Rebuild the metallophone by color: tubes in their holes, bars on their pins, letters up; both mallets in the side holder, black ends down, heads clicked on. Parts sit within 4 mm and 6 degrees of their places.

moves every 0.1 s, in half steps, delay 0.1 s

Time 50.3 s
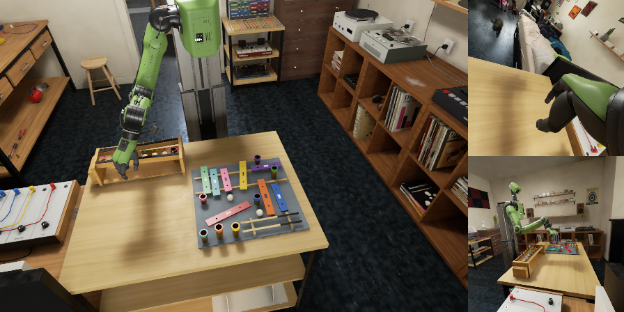C543 R392693436493600500458497409025t515519624i515575625m506543574r490540566e389665528

R467484456500508498500
R484492482
hold
hold
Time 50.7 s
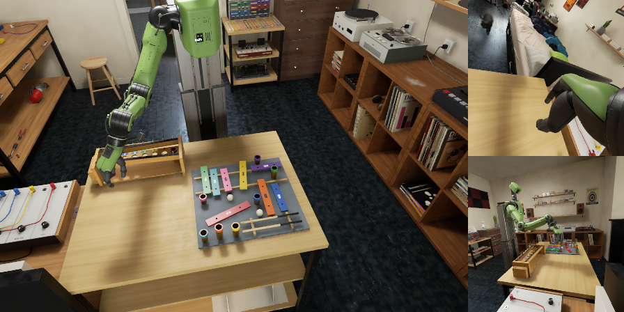C543 R385689426495600501452499412025t515519624i515575625m506543574r490540566e391657519

hold
hold
hold
B500500507
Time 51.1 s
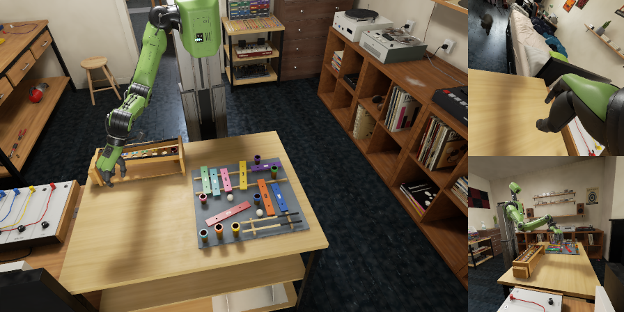C543 R385689426495600501452498412025t515519624i515575625m506543574r490540566e391657520

R500498500 B500500521
R502498500 B500500537
R506500499 B500500549
B500500559
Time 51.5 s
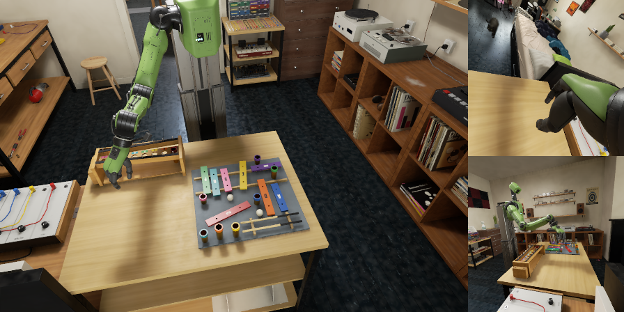C543 R395689423495600500457498410025t515519624i515575625m506543574r490540566e396657516

B500500567
R502498501 B500500573
B500500574
B500500572
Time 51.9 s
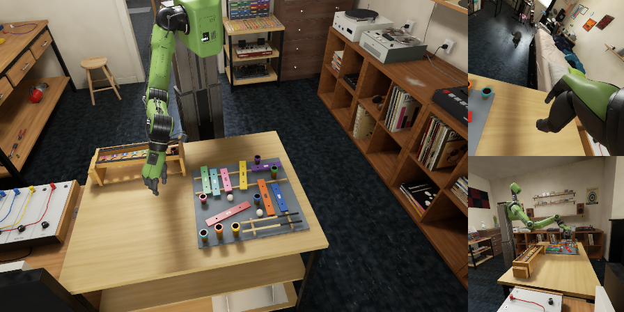C543 R432689416495600499476498403025t515519624i515575625m506543574r490540566e414657507

B500500566
B500500560
R497500501500500500500 B500500549
B500500536
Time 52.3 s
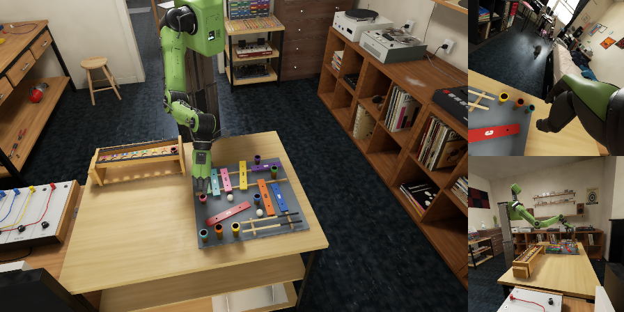C543 R472689416495600499496498400025t515519624i515575625m506543574r490540566e435657502

B500500521
R498500499
R496500499
hold
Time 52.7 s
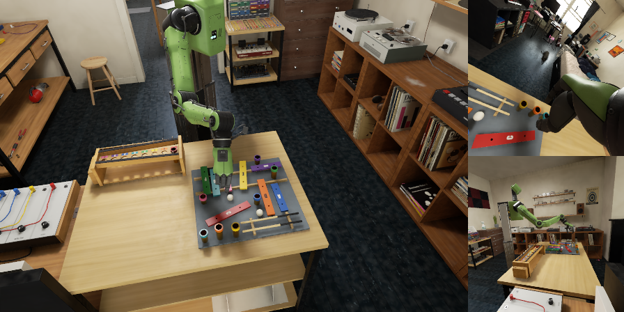C543 R485689418495600498503498400025t515519624i515575625m506543574r490540566e443657501

hold
R503498500500500500500
hold
hold
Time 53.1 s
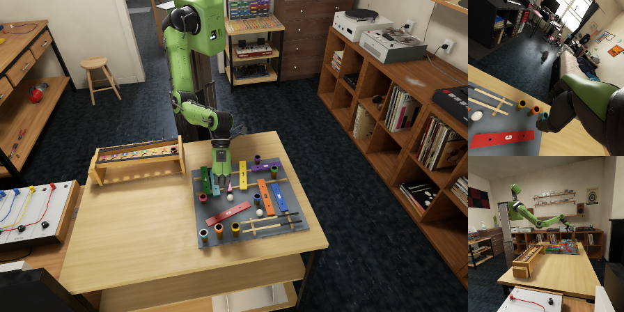C543 R485689418495600498503498400025t515519624i515575625m506543574r490540566e442657501

hold
R500502500
R500510500e500510500
R500522500e500524500
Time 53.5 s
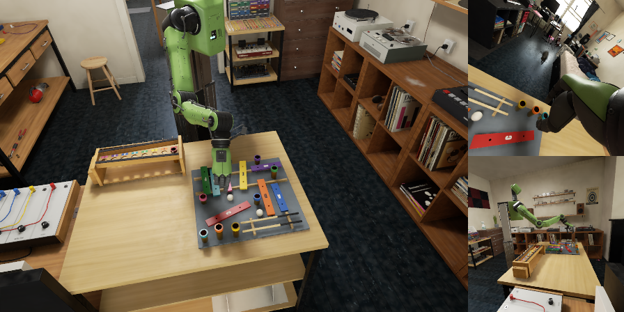C543 R485690418495600498503498400025t515519624i515575625m506543574r490540566e443657501

R500538500e500538500
R500548500e499544502
R500554500e500546503
R502548501e500544500
